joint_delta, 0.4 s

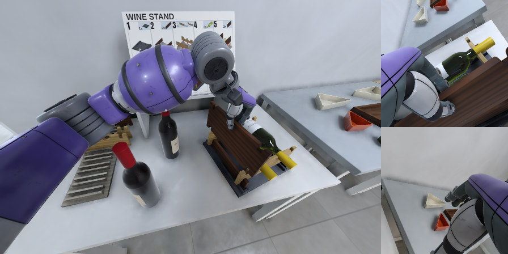R joints 118 102 -56 136 -119 90 -119, 387 -441 395, 32 -22 -92, 76 -52 39, 96, tips 15 -12 123, 21 106 124, 4 106 125, -13 107 122. L joints 105 11 -67 100 69 -77 18, 462 -136 251, 3 1 -100, -42 91 0, 7, tips 15 -34 125, 21 -55 126, 3 -56 125, -13 -55 122. Torso joints 427. Base. Head 0 43. Camera 171 0 514, 73 0 -68, 0 -100 0

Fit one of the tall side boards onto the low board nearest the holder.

R500501500500501499500500 L483479499429533530402493t500483494i498513494m500501499r501503499 B500500500
